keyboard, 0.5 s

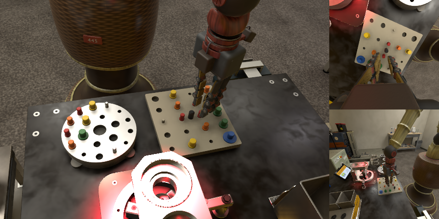R 133 483 437, 0 100 0, -63 0 78, 24. Base. Camera 547, 6 76 65, 100 -8 0

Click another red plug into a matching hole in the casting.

> a1 f7
